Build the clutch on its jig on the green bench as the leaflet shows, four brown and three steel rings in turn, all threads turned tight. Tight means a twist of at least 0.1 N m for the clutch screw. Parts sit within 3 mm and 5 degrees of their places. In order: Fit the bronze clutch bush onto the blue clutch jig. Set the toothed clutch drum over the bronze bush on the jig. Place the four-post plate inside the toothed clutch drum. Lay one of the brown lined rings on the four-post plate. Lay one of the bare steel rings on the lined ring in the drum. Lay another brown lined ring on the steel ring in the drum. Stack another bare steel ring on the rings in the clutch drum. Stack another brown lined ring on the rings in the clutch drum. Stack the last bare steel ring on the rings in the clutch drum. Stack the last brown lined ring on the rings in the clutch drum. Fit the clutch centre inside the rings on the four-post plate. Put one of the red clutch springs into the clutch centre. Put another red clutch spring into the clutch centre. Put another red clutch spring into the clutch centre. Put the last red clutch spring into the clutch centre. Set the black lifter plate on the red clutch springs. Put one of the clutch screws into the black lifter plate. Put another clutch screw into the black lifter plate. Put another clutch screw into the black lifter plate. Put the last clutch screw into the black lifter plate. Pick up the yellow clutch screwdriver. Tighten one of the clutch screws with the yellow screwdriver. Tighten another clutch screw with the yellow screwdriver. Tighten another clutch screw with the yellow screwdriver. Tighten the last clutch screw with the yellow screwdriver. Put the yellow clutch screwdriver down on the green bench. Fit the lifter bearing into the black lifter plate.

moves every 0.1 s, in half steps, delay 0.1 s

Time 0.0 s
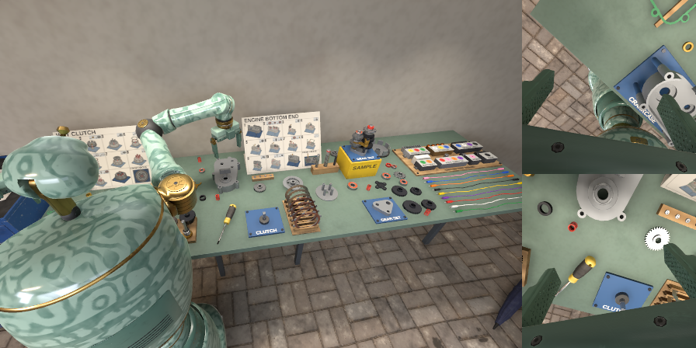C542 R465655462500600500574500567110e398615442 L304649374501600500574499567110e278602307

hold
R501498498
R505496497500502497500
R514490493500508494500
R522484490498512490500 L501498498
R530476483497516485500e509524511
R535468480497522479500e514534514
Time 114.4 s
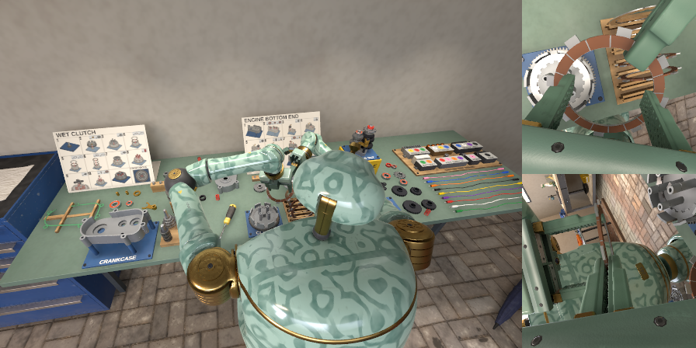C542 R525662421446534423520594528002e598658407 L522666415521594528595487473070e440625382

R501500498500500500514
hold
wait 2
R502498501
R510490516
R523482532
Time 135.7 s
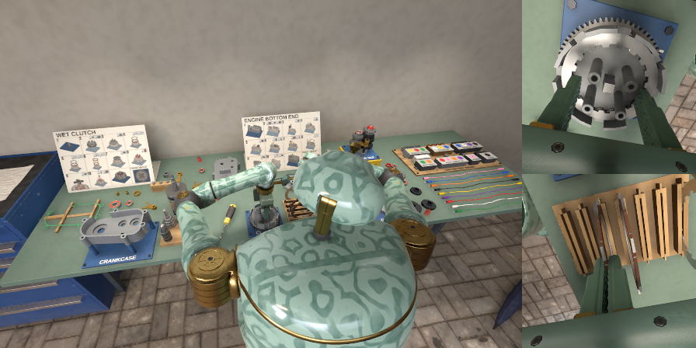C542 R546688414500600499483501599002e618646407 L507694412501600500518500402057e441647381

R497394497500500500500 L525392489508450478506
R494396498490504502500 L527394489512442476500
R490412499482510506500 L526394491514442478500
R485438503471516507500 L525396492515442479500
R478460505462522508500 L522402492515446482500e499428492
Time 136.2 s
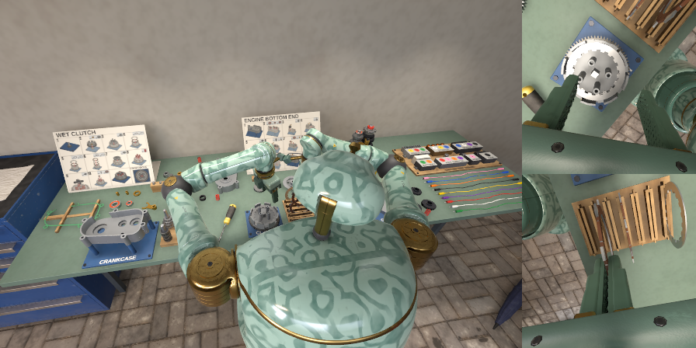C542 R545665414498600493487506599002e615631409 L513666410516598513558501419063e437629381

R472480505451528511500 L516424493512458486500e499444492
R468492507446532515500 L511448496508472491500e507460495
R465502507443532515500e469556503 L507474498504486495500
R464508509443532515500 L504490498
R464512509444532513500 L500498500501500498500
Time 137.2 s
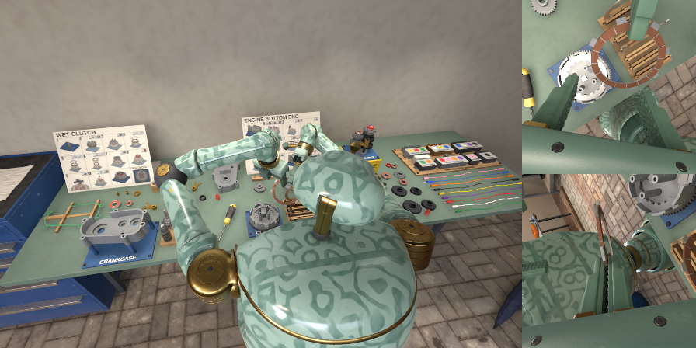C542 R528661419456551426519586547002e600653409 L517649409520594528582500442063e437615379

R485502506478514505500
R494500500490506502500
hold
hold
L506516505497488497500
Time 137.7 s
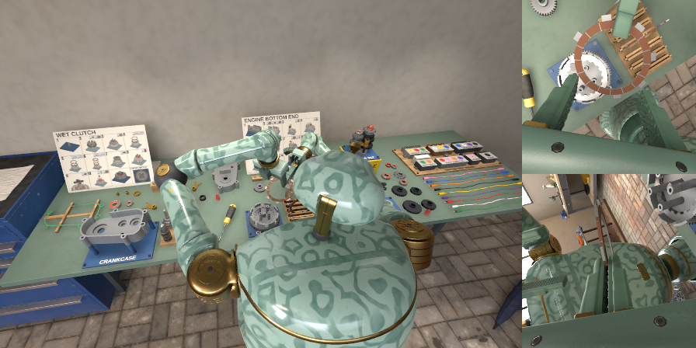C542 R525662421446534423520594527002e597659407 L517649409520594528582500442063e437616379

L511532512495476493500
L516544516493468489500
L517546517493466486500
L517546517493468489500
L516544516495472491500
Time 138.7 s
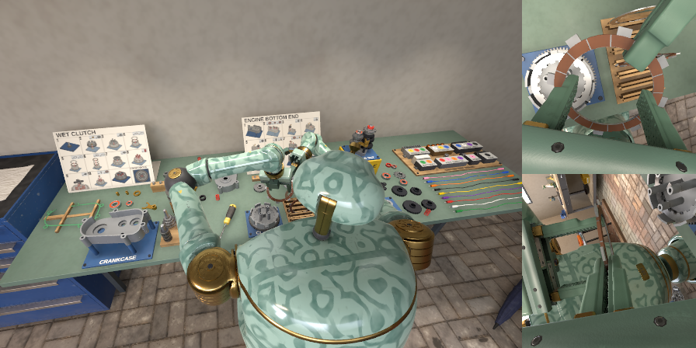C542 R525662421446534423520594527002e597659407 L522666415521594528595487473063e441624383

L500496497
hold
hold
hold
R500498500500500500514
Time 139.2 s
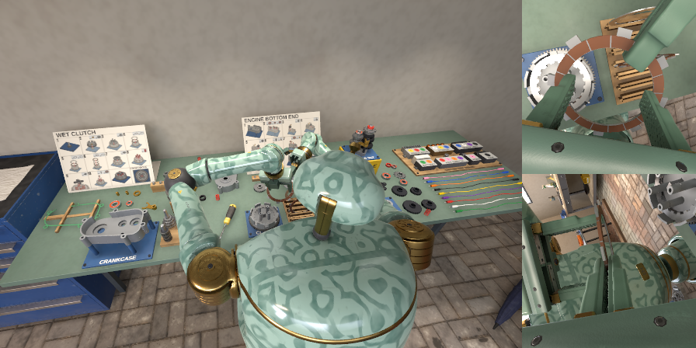C542 R525662421446534423520594527002e597659407 L522665415521594528595486474069e440624382

hold
hold
hold
R503498500
R511492515
R524484531
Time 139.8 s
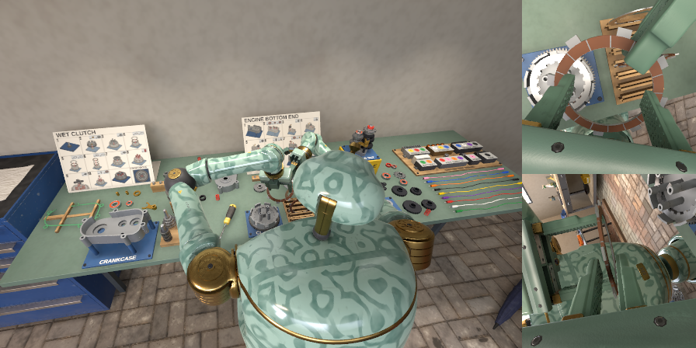C542 R525661421446534423520594527016e597659407 L522665415521594528595486474070e440624382

R529480537
R529484534504498498500 L498502499499498502500
R525498523519490495500 L487516497493492505500
R524514515538480492500 L474532494486484507500
R527526515552470488500 L457556492477472512500
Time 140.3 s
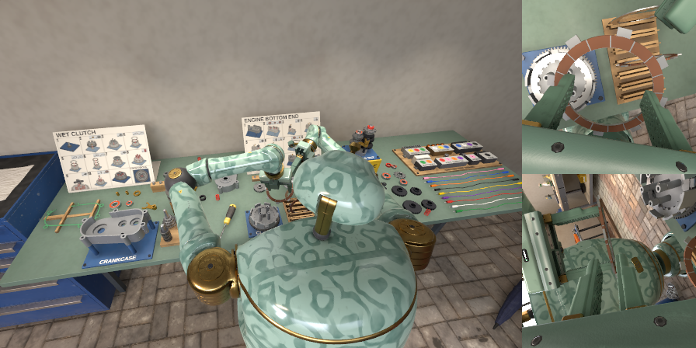C542 R531659429449538423520592533016e598648410 L521667415519594527596487476070e441624382

R530530517560466485500 L445572491469462515500e502512501
R531530519563466485500 L442580488466460516500
R531530519563466485500 L448576487468462513500
R530528520563464485500 L464562490478474508500
R530526523563464485500 L484544494489488504500
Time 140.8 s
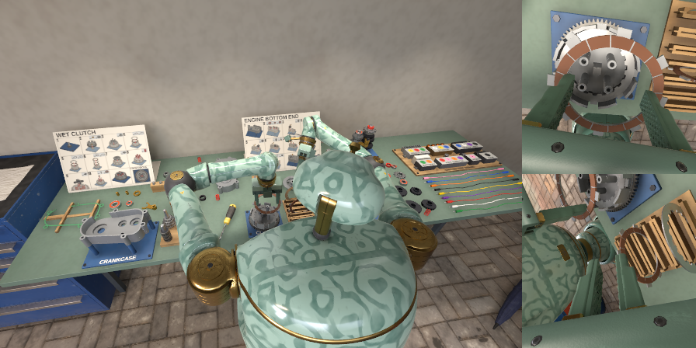C542 R538667434475578443512561578016e601636412 L508685413503600505600497509071e440628382

R529526524563464485500e531496497 L497522497
R529522524560466485500 L501506498
R525518523553470487500
R519512518543476489500
R509508511526486493500
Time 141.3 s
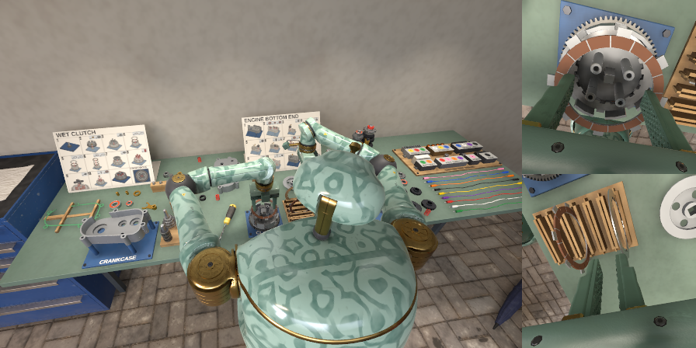C542 R546674440497599489489511599016e609634411 L506691412501600500599499514071e440630382

hold
hold
hold
hold
hold
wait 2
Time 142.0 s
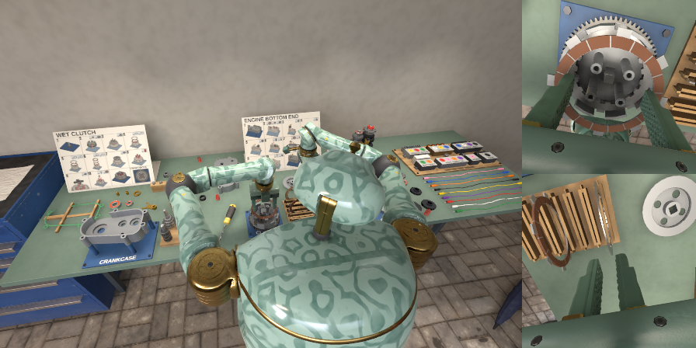C542 R547675441500600500483500599016e611634410 L506691412501600500599499514071e440630382

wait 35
R498500499
R490514497 L500512500
R480528496 L500526500500502500500
R474540497 L501532498
R474544497 L501526498500502500500
R483542496 L501522498
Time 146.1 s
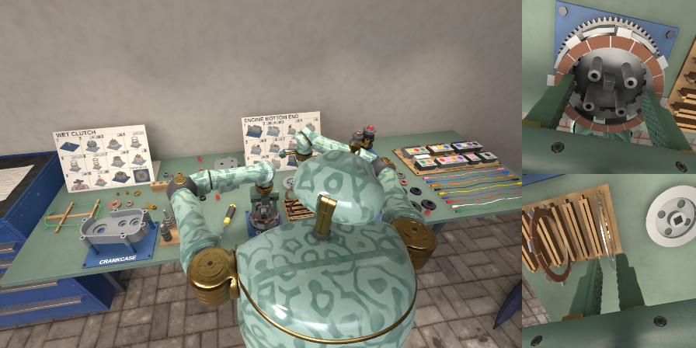C542 R543681441500600500483500599016e609637411 L506696412501600500599499513071e440633382

R494536498 L498520499
R500532500 L498520499
R501528498 L501518498
R501516498 L501510498
R501504498500500500484 L500502500500500500492
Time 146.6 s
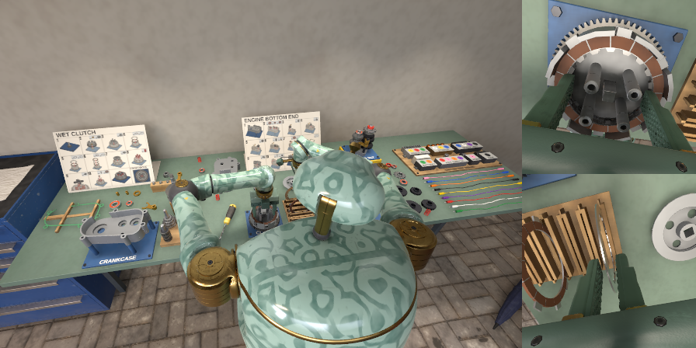C542 R541690441500600500483500599016e607643410 L506701412501600500599499512071e440637382

hold
hold
hold
L501496498
L500480497
R500494500 L501458498
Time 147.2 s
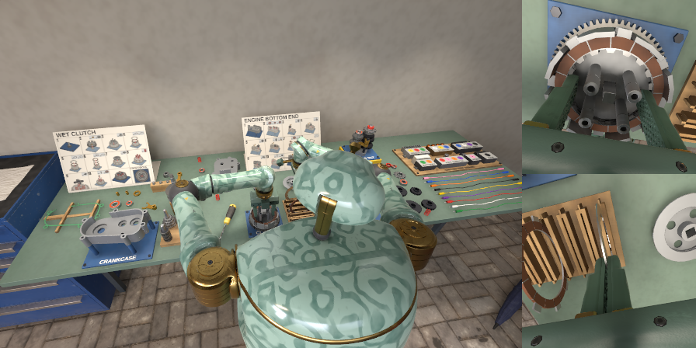C542 R541690440500600499483501599001e607643410 L506701412501600500599499512063e440637382

R498476499 L504428498504508501500e497458500
R498450499 L508406496509518502500e498446499
R498416499 L515394494516534500500e500440497
R500392497499502502500 L522392492521548500491e497446495
R496396492492506504500 L525392489525556498500e494456492
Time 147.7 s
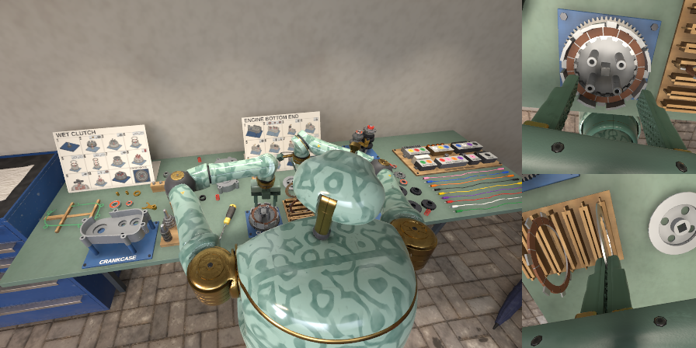C542 R541681441500600500483500599001e607637411 L508682412501600506600499500063e440626382

R490412487483510504500 L526392491527556496500
R485438480472516505500 L526396491525552492500
R483458473461522509500 L526404491522550492500
R479478469453526513500 L521428491516538493500
R476490467446530515500 L515450494511526493500
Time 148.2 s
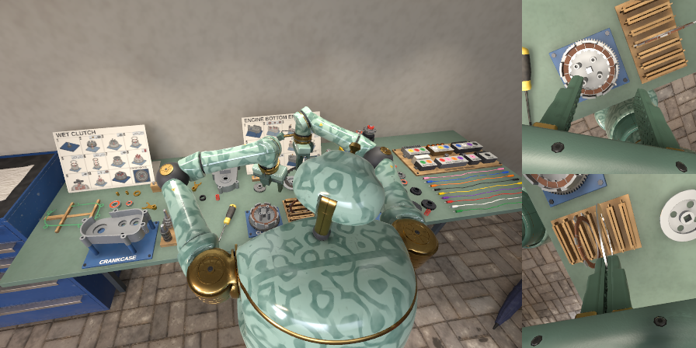C542 R539661437495598481494519598001e602626412 L514655409513596525588500453054e438616379

R473502464443532515500 L508476496
R471506463442532514500 L503492500501504498500
R473508464442532514500
R471508466442534514500
R472508468442534514500
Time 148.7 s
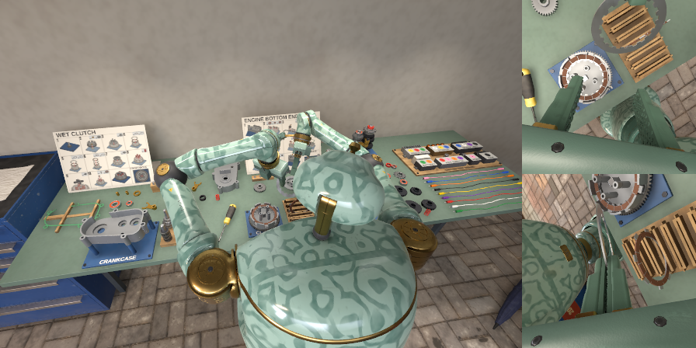C542 R532660428473575440514565575001e598636412 L516649409520594528582500442054e437615379

R472506471444532513500
R475504474450528513500e494590479
R480502478458522509500e492580475
R489502488475514505500
hold
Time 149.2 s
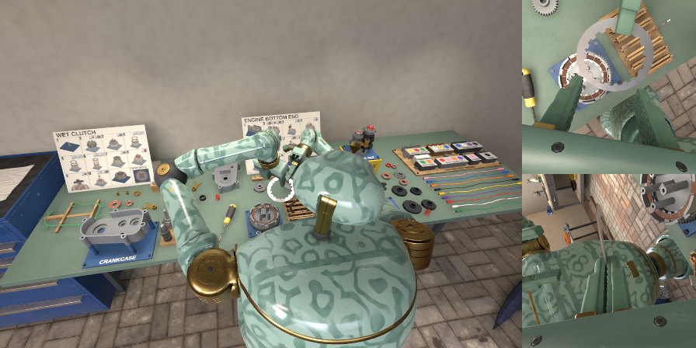C542 R525661421448538423520593532001e597658408 L516649409520594528582500443054e437615379

R498498499499500502500
hold
hold
L505514504500504500500
L512530510502506501500e508532512
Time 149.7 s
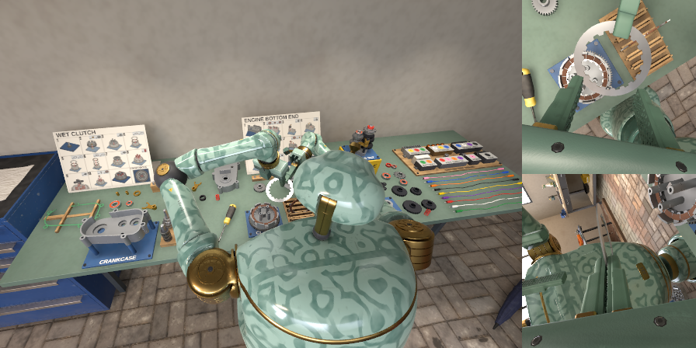C542 R525662421446534423520594527001e596660407 L516649409520594528582500443054e437615379

L516548519502510501500e514550517
L519558521503512503500e514558517
L517554520503510500500
R501498498 L514542514503506500500
L508530509
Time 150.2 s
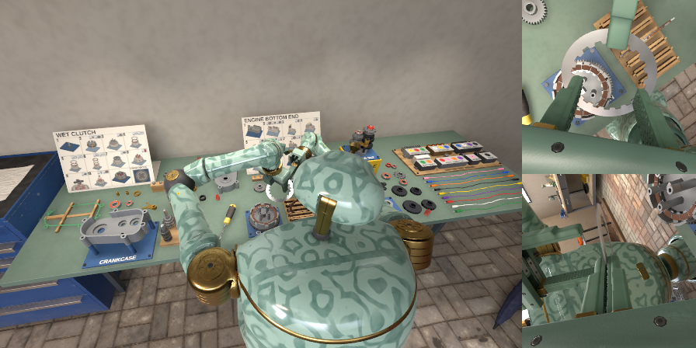C542 R525662421446534423520594528001e596660407 L520661413521594528577502436054e440626382

L506524505502502501500
L503514503
L502504501500500500524
L501498498
L500496497
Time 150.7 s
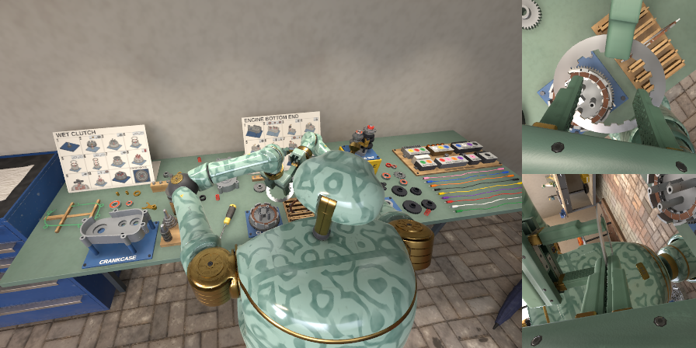C542 R525662421446534423520594528001e597660407 L522666415521594528576502435063e441631383

hold
hold
hold
R500500500500500500515
hold
hold
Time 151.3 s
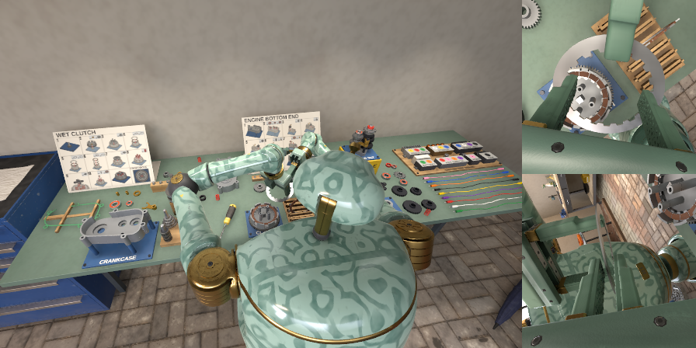C542 R525662421446534423520594527016e596660407 L522666415521594528576502435065e441630383

hold
R503496500
R512490513
R524484531
R527480539
R527484533504500501500 L498502499500502500500
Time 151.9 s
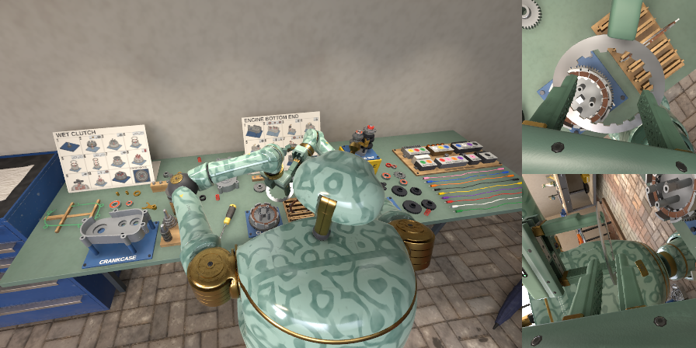C542 R528660425446534423520594527016e597656408 L522666415521594528576502435065e441630383

R527500512521490497500 L490514497495514503500
R529516493539478491500 L481528495489528509500
R530524483551470486500 L471544491484540516500
R535528483558468486500 L464552490483548520500
R537530484561466486500 L461556491485552521500
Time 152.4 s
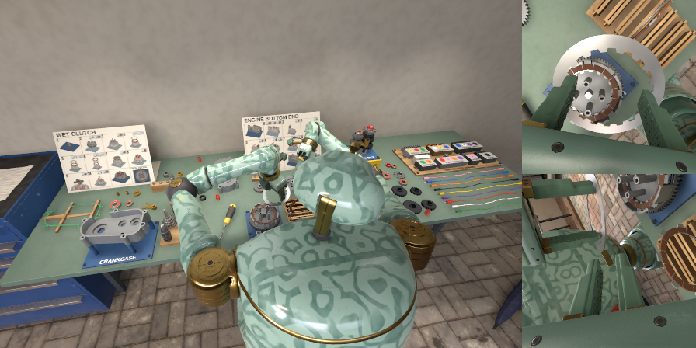C542 R535662426461559429519581556016e601646411 L517673414519597516560502420065e440634382

R538528485563464485500 L460554492486552522500
R536526486561464483500 L458554491488552524500e506530500
R534524487561464483500 L461554493489548522500
R535524490560466485500 L475546495494532516500
R533520491558466486500 L488536498498514509500
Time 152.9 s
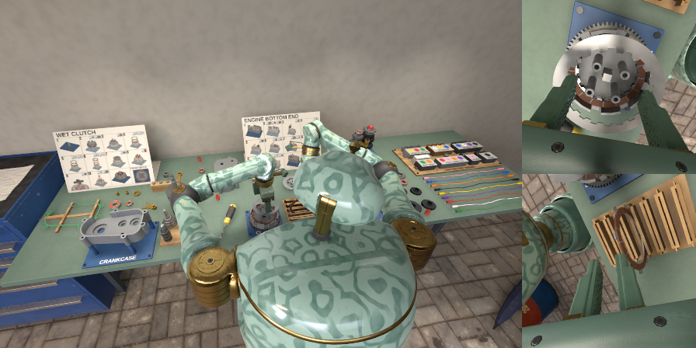C542 R545670423488593465502536593016e612640410 L507687412503600500519499402065e440642382

R531518492554470488500 L497520497
R524512494545474490500
R512506495526486493500e517482496 L500498500
R505502497508494496500
R501500498
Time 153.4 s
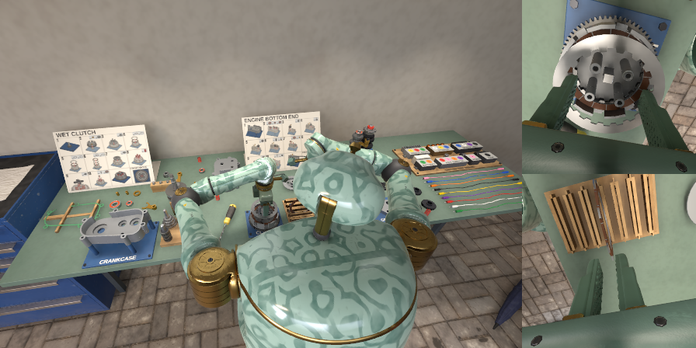C542 R550674421500600501483499599016e620636408 L506691412501600499516499401065e441645382

hold
R498498499
hold
hold
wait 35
R490514497 L500518497
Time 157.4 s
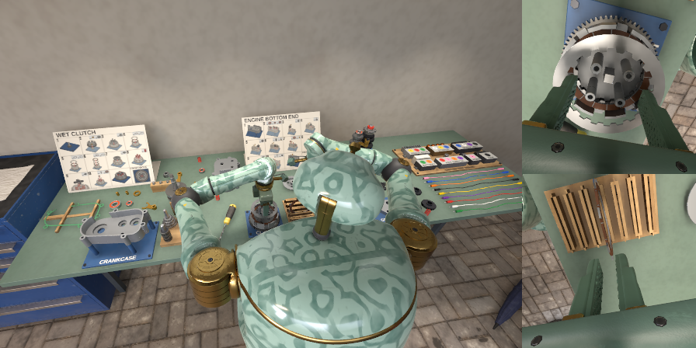C542 R550674422500600500482500598016e620635408 L506691412501600499516499401065e441645382

R480530496 L500536497
R473540495500502500500 L498540499499500502500
R474542497 L498530499
R484540497 L501526498
R494538498 L501522498
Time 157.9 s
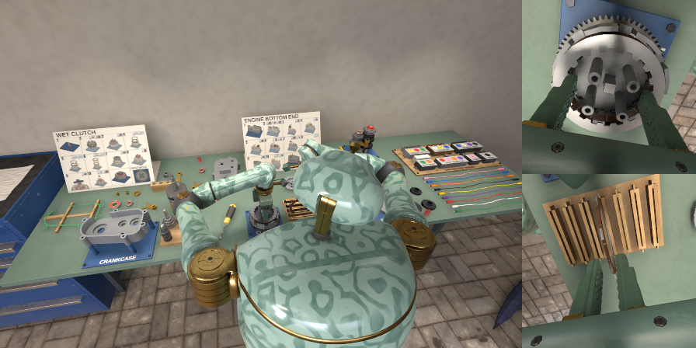C542 R546681421500600500483500599016e616640409 L506698412500600499516499401065e441649381

R500532497 L501514498
R501528498 L501504498502500501492
R501516498
hold
hold
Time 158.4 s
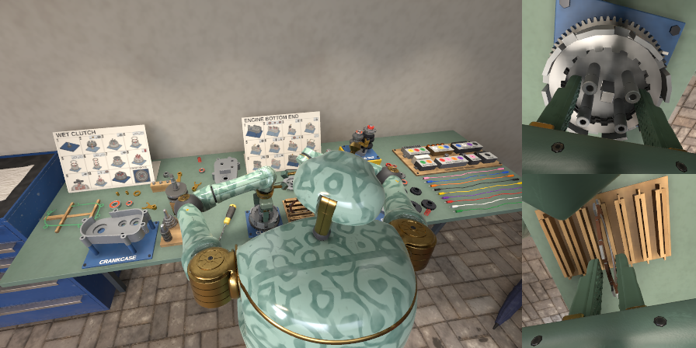C542 R545689420500600500483500599016e616645408 L506701412499600499516500401057e442652380

R498498499501500498484 L498494499
L498478499
R500500500500500500500 L500456500501498498500
L507426498502488494500e492456506
R500496500 L512404495503476490500e491442505
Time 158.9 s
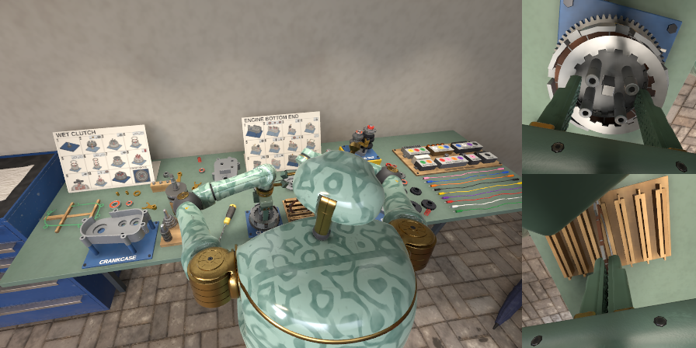C542 R545689420500600500483500599002e616645408 L506697412500600500516500401057e441648381

R500476500 L519396493506462484500
R498450499 L525394489508448478506
R498416499 L527394489509442476500
R498392499499500502500 L526396491514442478500
R495394496492504504500 L525398492515444479500e494432492
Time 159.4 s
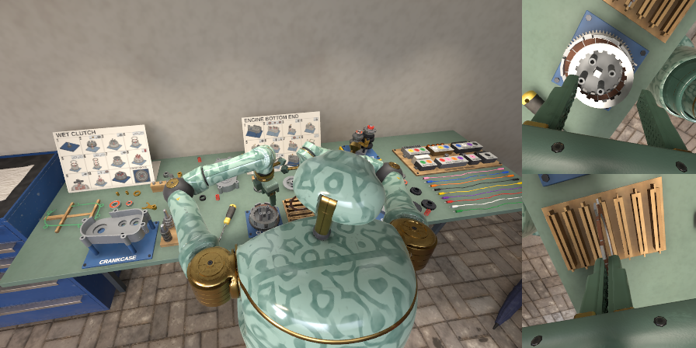C542 R545680421500600500483500599002e615639409 L511671410514599508551500414063e437631381

R491412495483510504500 L522402492515448482500e499432492
R485440496471516507500 L518424494513460488500
R479458498461522509500 L511448496509472492500
R474478497451528511500 L507474498504484495500
R470492496447530513500
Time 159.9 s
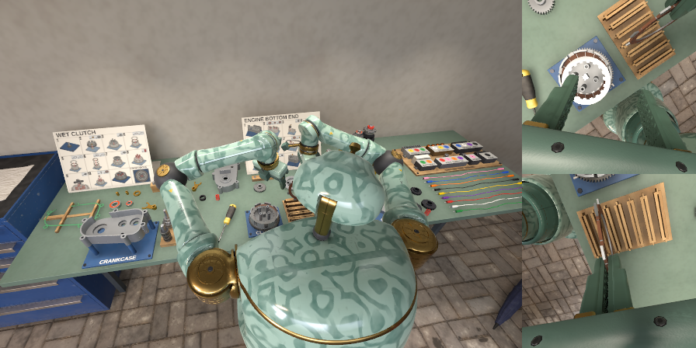C542 R542660420495598481494519598002e611629410 L516650409519594527581500441063e437615379

R467504496443532515500 L500500500
R466510497442532514500
R464510499442534514500
R466510500442534514500
R466508500443534515500
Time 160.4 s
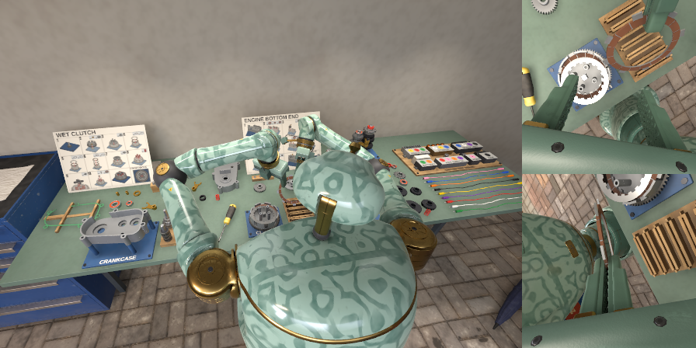C542 R533660420473575440514565575002e604640411 L516649409520594528582500443063e437614378

R466508503444532513500
R471506504450528513500e476570482
R475504502460524511500
R486502501476514506500
hold
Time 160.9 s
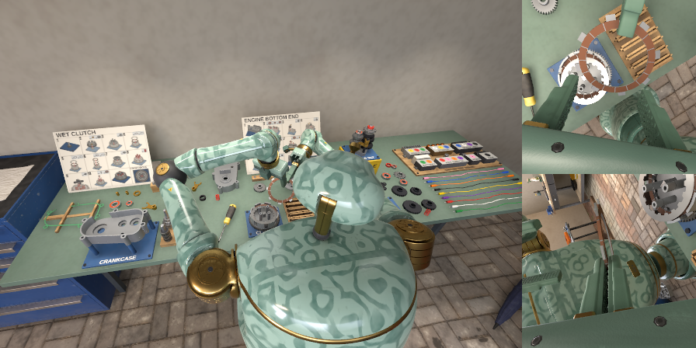C542 R525661421448538423520593532002e598657408 L516649409520594528582500443063e437614378

hold
hold
L506516505498488496500
L512532510496476492500
L516544516493470489500
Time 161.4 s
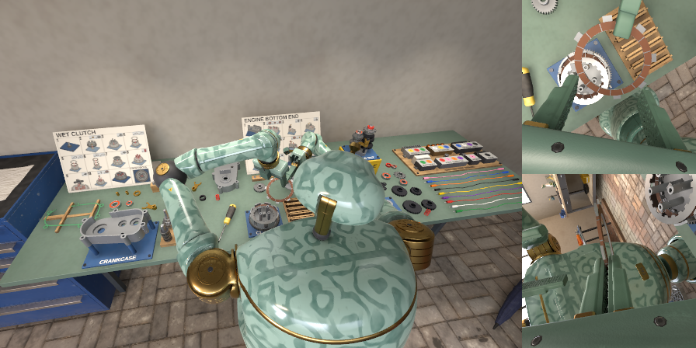C542 R525661421446534423519594528002e597659407 L517650409520594528584499445063e437615379

L517546517493468489500
L516546516495468488500
L514544514496470489500
L511536512498482493500
L508528509
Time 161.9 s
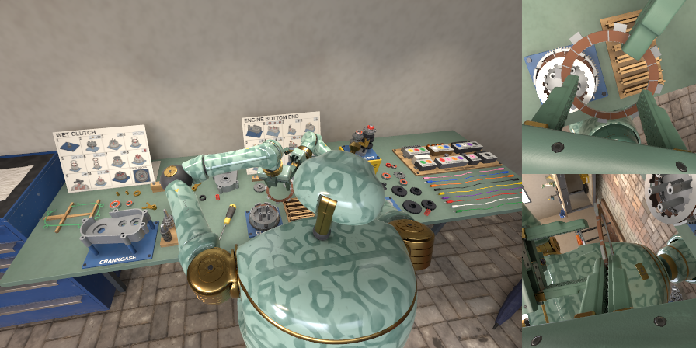C542 R525661421446534423520594528002e597659407 L521662414521594528595488470063e439621381

L505514504500498500500
L502504501500500500524e503512503
hold
L500498497
L500498497
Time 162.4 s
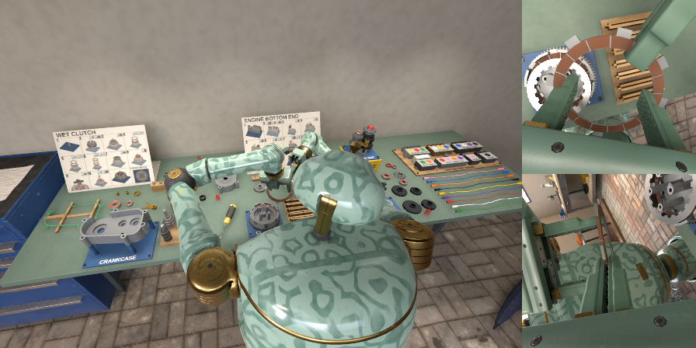C542 R525661421446534423519594528002e597659407 L522666415521594528595486473063e440624382

hold
hold
R498500499500500500514
hold
hold
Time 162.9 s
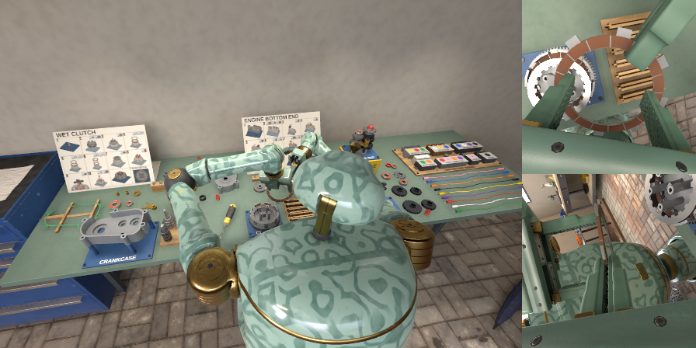C542 R525662421446534423519594528013e597659407 L522666415521594528595487473070e440624382

R501498498
R504496501
R513490516
R523484532
R529480537
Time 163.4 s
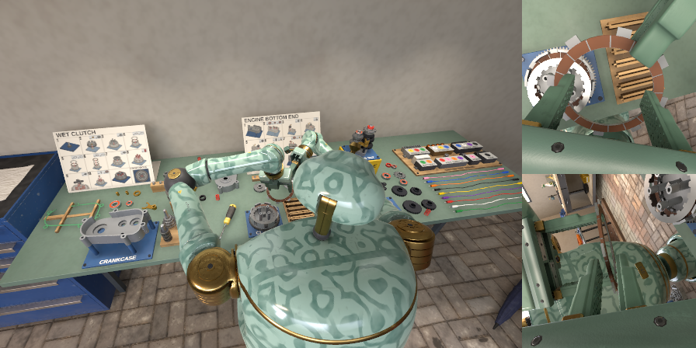C542 R526660423446534423520594528016e598657408 L522665415521594528595487473070e440624382

R528484532503500500500 L498502499499498502500
R527496512519490495500 L487514497493492505500
R526510493539478491500 L475532495488484508500
R530518483553470487500 L457556492477472512500
R535520483558468486500 L447574489469462515500
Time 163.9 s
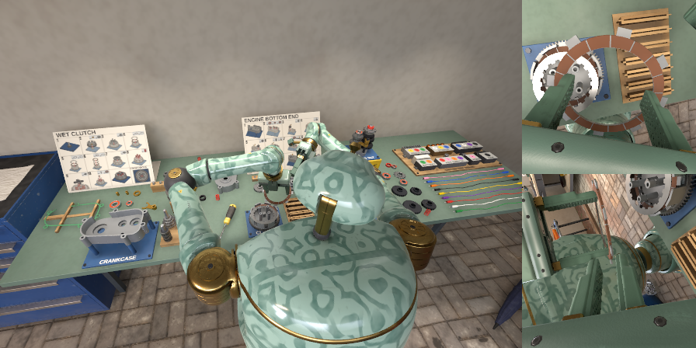C542 R533660427456550426519586547016e600646410 L518670414515596524598489482070e440624382

R537520484560466485500 L442580488466460516500
R538520485561464483500 L448576487466462513500
R536518486563464485500 L465560492478476508500
R536516488561464486500 L484544494489488504500
R536514488561466486500 L497522497
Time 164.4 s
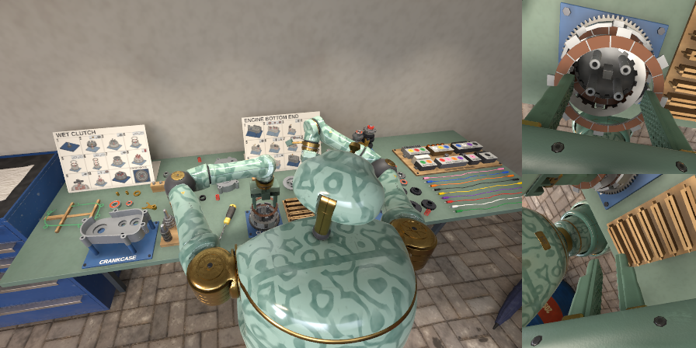C542 R543666423483588456506546589016e610638410 L506689412501600500599499512071e440628382

R535512490560466485500
R528508492554470485500
R522506492543474489500e524488494
R514502496525486495500e514498496
hold
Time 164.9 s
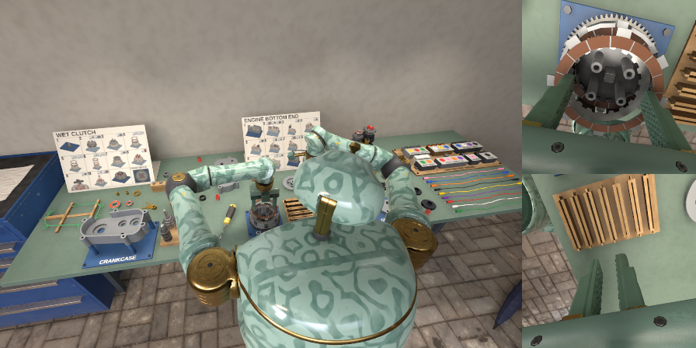C542 R550669421499600499483501599016e619633408 L506691412501600500599499513071e440629382

R500500500501500498500
hold
hold
hold
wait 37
R500508516500496500526 L500516500500502500500
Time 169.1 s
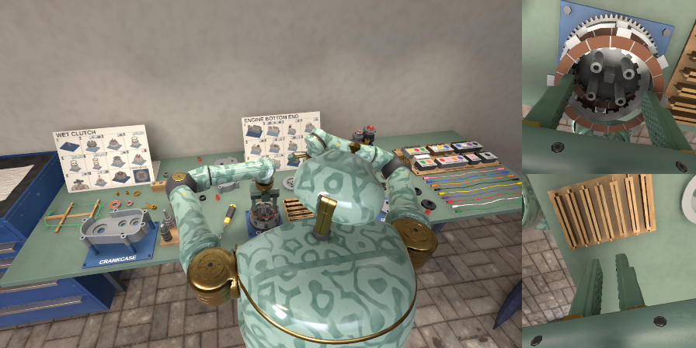C542 R550669422500600500483500599016e620633408 L506691412501600500599499513071e440629382

R500518537500492500500 L500532500
R498532564500486500500 L502536501500502500500
R497542584500482500500 L500530500e503528500
R497550597500480500500 L500524500
R497552600500478500500 L498520499
